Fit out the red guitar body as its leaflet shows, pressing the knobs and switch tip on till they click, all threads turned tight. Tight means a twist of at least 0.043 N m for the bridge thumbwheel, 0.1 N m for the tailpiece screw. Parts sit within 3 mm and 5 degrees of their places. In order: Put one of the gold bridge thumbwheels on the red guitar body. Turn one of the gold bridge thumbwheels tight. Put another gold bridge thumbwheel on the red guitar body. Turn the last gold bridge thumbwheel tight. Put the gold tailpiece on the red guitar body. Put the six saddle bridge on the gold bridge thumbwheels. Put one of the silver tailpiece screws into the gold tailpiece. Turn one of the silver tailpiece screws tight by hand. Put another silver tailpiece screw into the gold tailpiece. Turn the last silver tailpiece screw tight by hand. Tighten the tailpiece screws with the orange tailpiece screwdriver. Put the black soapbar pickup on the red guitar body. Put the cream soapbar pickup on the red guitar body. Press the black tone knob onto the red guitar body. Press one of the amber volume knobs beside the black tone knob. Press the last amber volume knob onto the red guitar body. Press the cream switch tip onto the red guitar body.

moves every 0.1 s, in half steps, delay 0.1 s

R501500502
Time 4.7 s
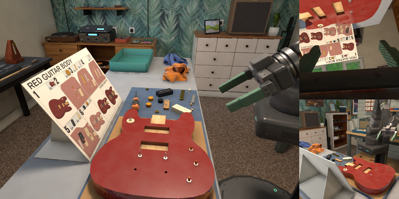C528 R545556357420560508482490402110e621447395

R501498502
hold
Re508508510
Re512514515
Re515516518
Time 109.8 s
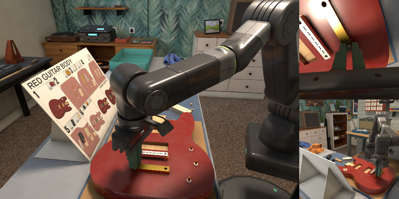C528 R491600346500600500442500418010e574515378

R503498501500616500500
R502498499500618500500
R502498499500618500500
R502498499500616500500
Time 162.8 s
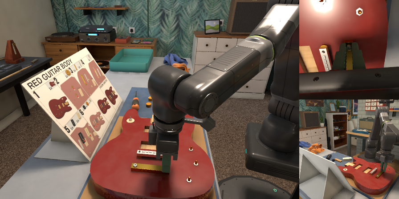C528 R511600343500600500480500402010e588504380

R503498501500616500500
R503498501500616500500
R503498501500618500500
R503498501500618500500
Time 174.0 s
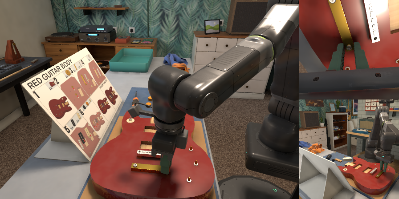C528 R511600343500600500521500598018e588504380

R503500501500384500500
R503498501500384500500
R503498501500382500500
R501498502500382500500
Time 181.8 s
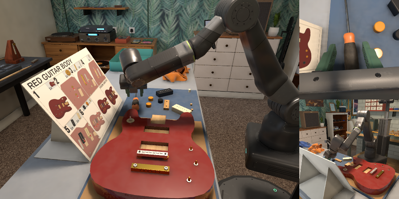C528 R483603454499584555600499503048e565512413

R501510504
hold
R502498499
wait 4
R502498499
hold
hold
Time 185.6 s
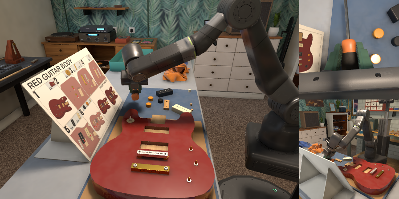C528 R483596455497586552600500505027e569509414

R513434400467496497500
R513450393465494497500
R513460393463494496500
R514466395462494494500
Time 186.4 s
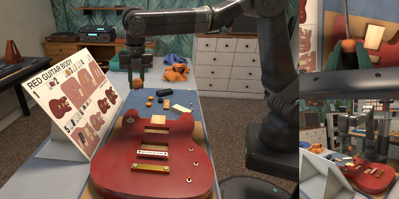C528 R488574411499600503599500514027e580502408

R509472406462494494500
R510474407463494492500
R508474410463494492500
R507478411462494494500
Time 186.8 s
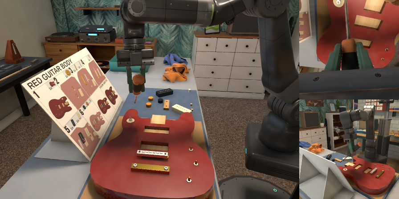C528 R490568390504597476598500518027e580502406

R507480413461496493500
R505482413463496492500
R503484414463494492500
R503488418465494491500
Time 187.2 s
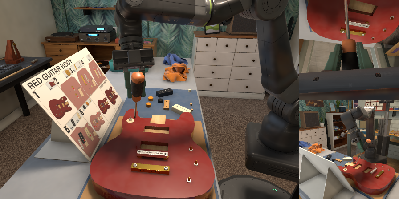C528 R491564371511587451598500522027e578503405

R502494423465496491500
R502500427468496492500
R500510434471496491500
R501520449476498493500
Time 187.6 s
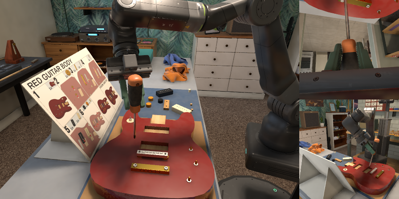C528 R491562354518571432596500527027e573507403

R500528464482498496500
R502526480489498498500
R501520491
R504510499
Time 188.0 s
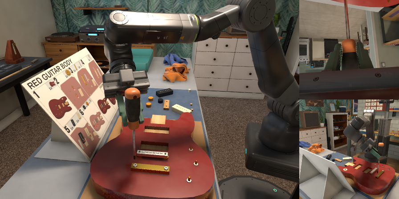C528 R491567345523560424596500529027e569510401

hold
hold
hold
R501500502
R501504504
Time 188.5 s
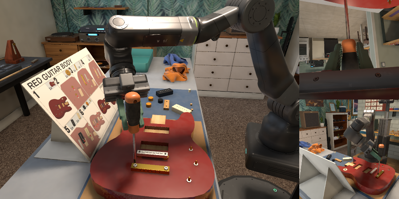C528 R491569344523560423596500528027e569511401

R502506506
R503506503
R503506501
R503506501
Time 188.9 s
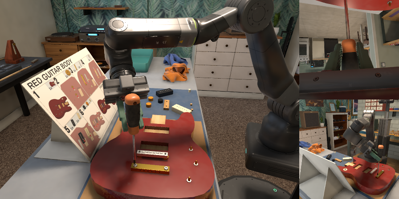C528 R491571345523560423596500528027e568511401

R503508501
R501508502
R501498502
hold
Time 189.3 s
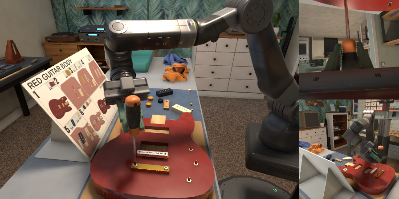C528 R491571345523559423596500529027e568511401

hold
R503498501
hold
hold
R501500502500514500500
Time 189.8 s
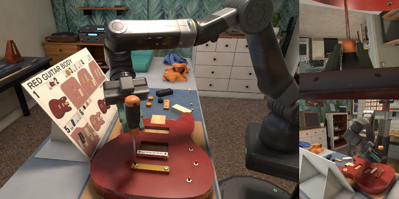C528 R491571345523560423596500529027e568511401

R501502502500528500500
R501502502501532502500
R501502502503532501500
R501500502502532499500
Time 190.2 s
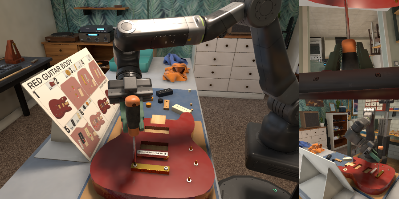C528 R491572345510559420599500512027e574507402

R501500502502532499500
R501500502502532499500
R501500502502532499500
R501500502502532499500
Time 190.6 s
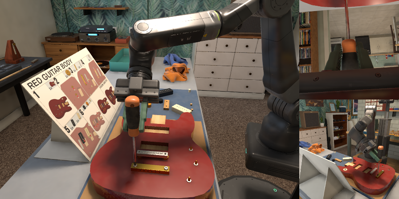C528 R491572345491560420599500488027e583501403

R501500502500532500500
R501500502500524500500
R501500502502516499500
R501500502502514499500
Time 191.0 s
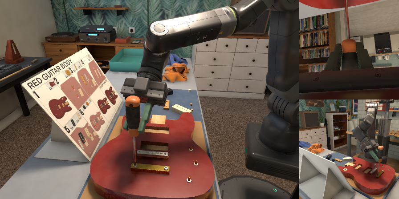C528 R490572345474559424595500468027e590497404

R501500502500514500500
R501500502500512500500
R501500502500512500500
hold
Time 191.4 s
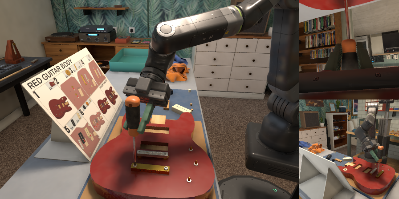C528 R490572345468560426592500460027e592496403

hold
hold
R501500502502492499500
R503498501502482499500
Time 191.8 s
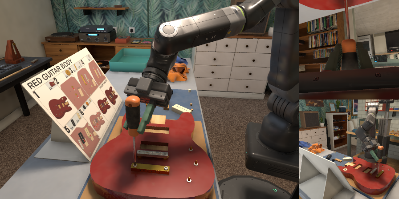C528 R490572345466559427591500458027e593495403

R503494501500486500500
R503490501501494502500
R503482501
R503480501
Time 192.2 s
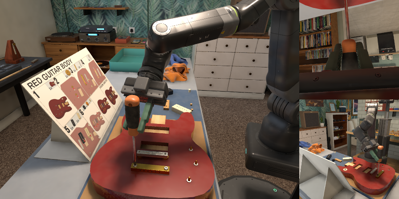C528 R490571345473560425594500466027e591497404

R503486501
hold
hold
R511490500500492500500
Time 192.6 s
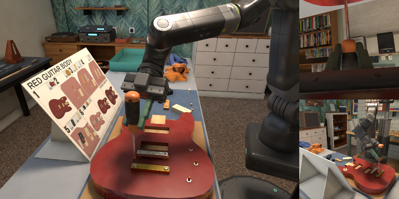C528 R490569345473560425594500466027e592496404

R521484499500482500500
R537486497500466500500
R551492495500452500500
R563496492500440500500
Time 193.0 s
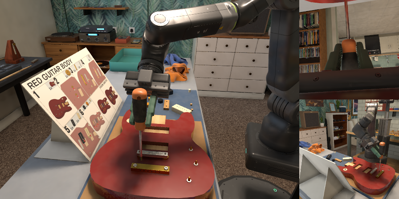C528 R496567344487560421599500484027e591496404

R569500492500436500500
R560504496497444499500
R545506497499456498500
R531508498500472500500
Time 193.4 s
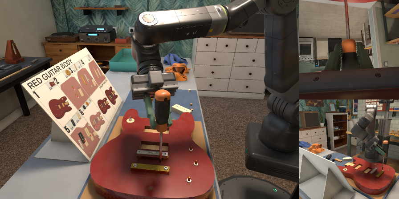C528 R508567343521560423597500526027e585500403

R519508500500484500500
R510504503
R504502501
hold
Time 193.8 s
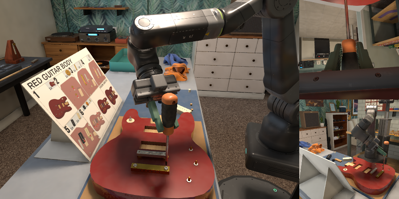C528 R511569343529560426593500536027e582501401

R503498501
hold
R503502501
R503506501
R503508501
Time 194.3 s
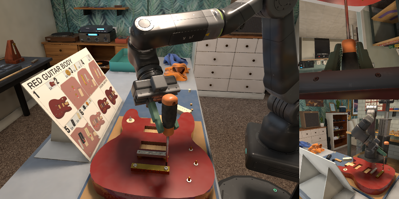C528 R512570342529560426593500536027e582501401

R501506502
R501506502
R503506501
R503506501
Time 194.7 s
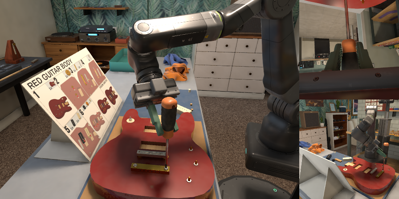C528 R511571342529560425593500536027e581502401

R503510501
R503498501500500500500
hold
R502498499
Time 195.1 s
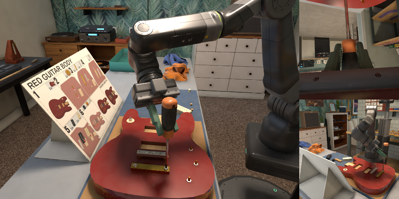C528 R511571343529560425593500536027e581502401

hold
hold
hold
R503500501500514500500
R503502501500526500500
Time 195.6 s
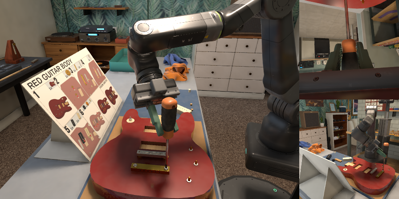C528 R511571342529560425593500536027e581502401

R503502501500532500500
R501502502502532499500
R501502502502532499500
R501500502502532499500
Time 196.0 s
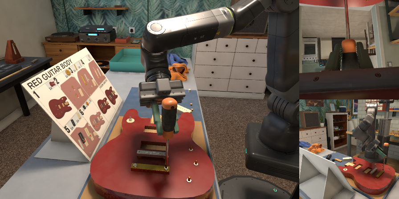C528 R511572342512560421599500515027e589497403

R501500502502532499500
R501500502502532499500
R501500502500532500500
R501500502500532500500
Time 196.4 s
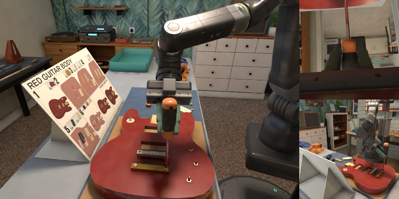C528 R511572342493560420600500491027e598493405

R501500502500524500500
R501500502502516499500
R501500502502514499500
R501498502500498500500
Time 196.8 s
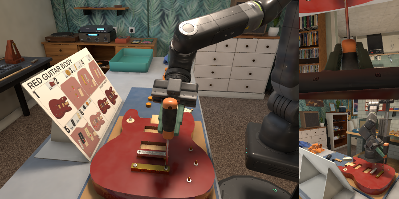C528 R511572342479560423597500474027e604491406

hold
hold
hold
hold
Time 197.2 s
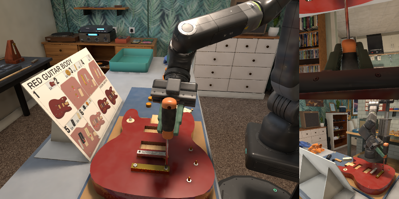C528 R511572343480560422597499475027e603491406

R503498501499490503500
R503496501499480503500
R501494502500484500500
R500490500
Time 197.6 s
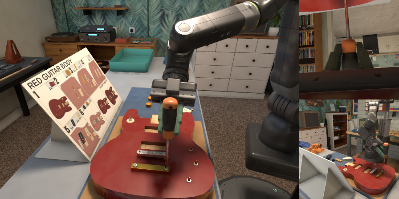C528 R511572343485559421598501482027e601492406

R503484501
R503480501
R503486501
hold
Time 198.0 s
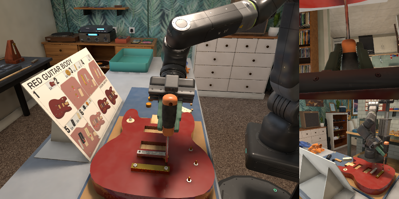C528 R511569342487560421599500485027e601492406

hold
hold
R500486506502500499500
R497472516504500499500
R491468535513498500500
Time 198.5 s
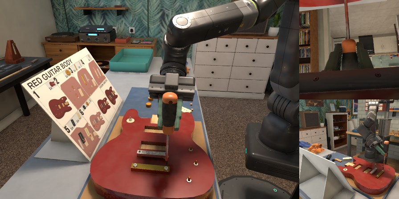C528 R511568343488560421599500485027e602492406

R485472554523496498500
R479482571530496496500
R476496581534496494500
R473506586537496496500
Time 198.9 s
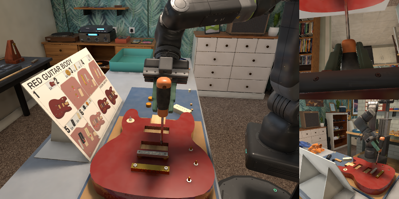C528 R507562354491572431599500487027e602492407

R474510588537496496500
R476514589537496496500
R477518591537496497500
R477518591537494497500
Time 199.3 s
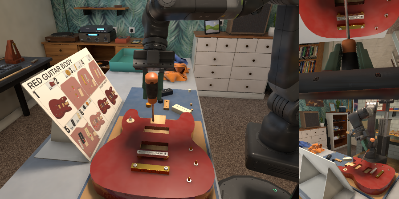C528 R501564373495588453600500490027e596494407

R478520593537494497500
R478524595537496497500
R481526596538496499500
R482528598538494499500
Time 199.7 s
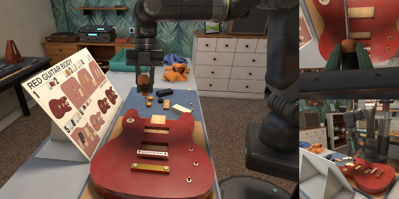C528 R496569393498598478600500494027e589497407

R482528600538494499500
R481530602538496499500
R482532604538496499500
R483534608538494499500
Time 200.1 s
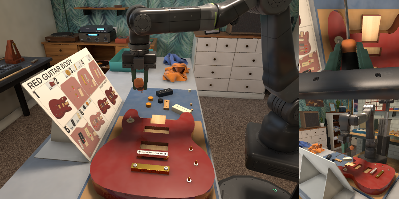C528 R491575414499600506600501497027e582500409

R483534608538494499500
R484534610539494501500
R486538609537494502500
R486546598532496501500
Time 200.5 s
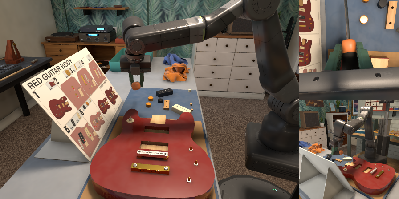C528 R487583438499594533600500501027e576504411

R487558583528496501500
R492572562522496501500
R496580542513498502500
R500576523507498502500
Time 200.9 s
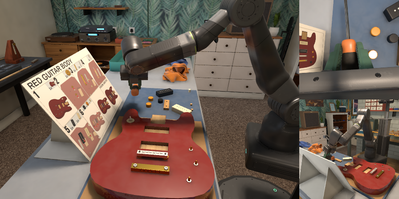C528 R483595456498585552600500504027e568510415

R501568510
R503548501
R502528499
R502518499
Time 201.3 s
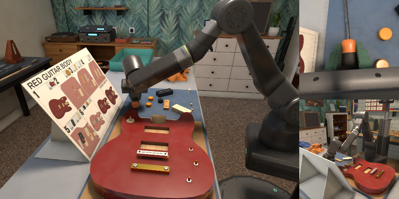C528 R483610459497584555600501505027e563514416

R503514501
R503506501
hold
R502502499500500500500
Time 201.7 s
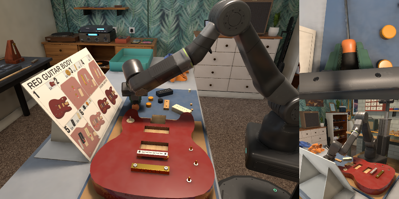C528 R483613459497584555600501505027e562515416

hold
R503498501
hold
hold
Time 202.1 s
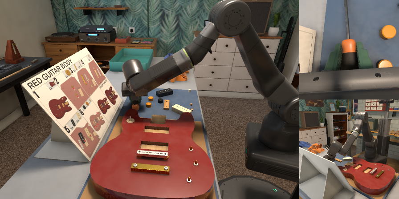C528 R483613459497584555600501505027e562516415

hold
R502498499500500500517
hold
hold
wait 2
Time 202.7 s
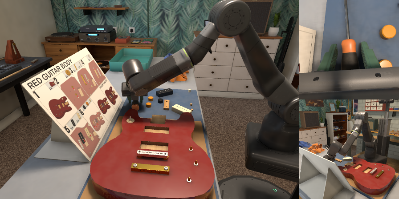C528 R483613459497584555600501505044e562516415

hold
R503488501
R503472501
R506446504500494500500
R513428508500484500500
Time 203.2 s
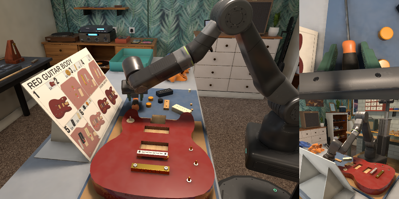C528 R483609459497584555600500505044e563514416

R535420520498456501500
R553428530497430499503
R561448536497418499500
R559472534497416499504
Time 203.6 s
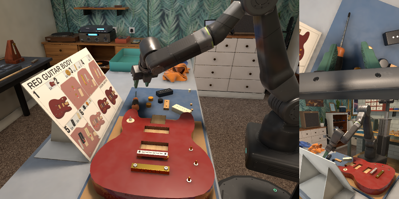C528 R491593464477584548590500543044e580501418

R554484532497424499500
R548492528499434498500
R545498524499440496500
R542500523499442496500
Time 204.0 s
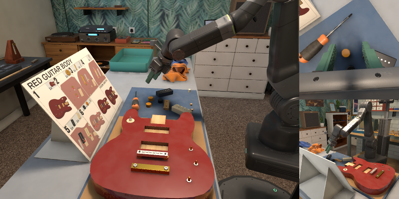C528 R502591471456585528554501584048e599492424

R542500523499440496500
R542504523501440496500
R540508522501440497503
R542516523501434497500
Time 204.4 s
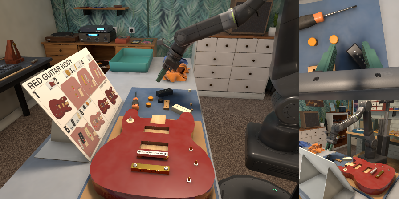C528 R511591476450587506513500599048e606491428

R545526526501426496500
R538534523501432497500
R526544514499450498500
R514544504499470498500
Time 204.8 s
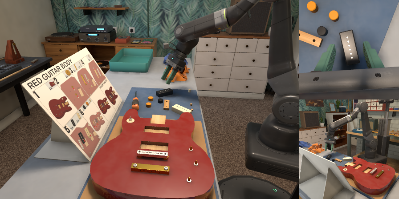C528 R520598481454587483464500593051e603493437

R504532501
R499516498502496499500
hold
hold
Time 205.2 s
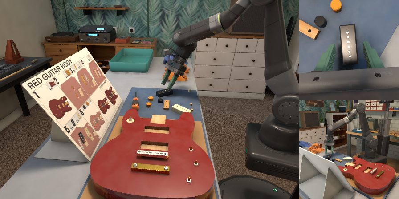C528 R520604482457588478455500589051e599495442

hold
hold
hold
R501500497
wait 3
R496512495
R492526490
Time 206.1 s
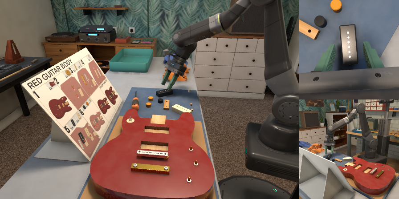C528 R520604481457588479455500589051e599496442

R490528491
R492520494
R497512497
hold
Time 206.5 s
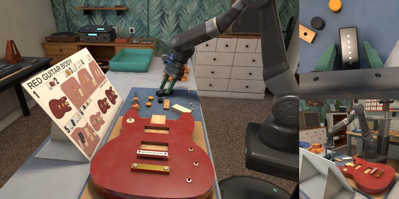C528 R518610480457588478455500589051e595497443

hold
R502496499500500500460
R502498499500500500460
R502498499500500500460
